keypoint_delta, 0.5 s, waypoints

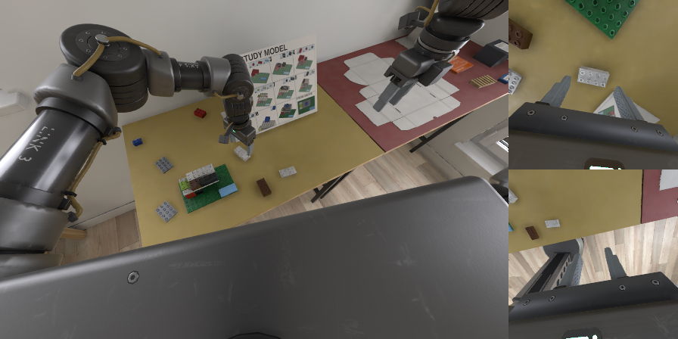R 328 308 346, -1 100 0, 90 1 44, 42. L -51 557 392, 0 100 -1, -73 0 68, 79. Camera 622, 0 89 46, 100 0 0

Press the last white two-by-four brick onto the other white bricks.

R499500499 L500504500503500497497501504
